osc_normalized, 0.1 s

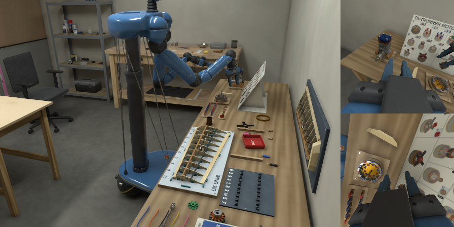R 600 75 135, 18 14 -97, 95 25 21, 43. L 467 330 206, 94 0 -34, 0 -100 0, 24. Base. Camera 266 -1909 752, -6 92 -40, 100 6 -2

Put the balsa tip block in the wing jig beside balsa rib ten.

[-0.051, 0.084, -0.009, -0.026, -0.003, 0.186, -0.03, 0.000, 0.000, 0.000, 0.000, 0.000, 0.000, 0.49, 0.000, 0.000, 0.000]
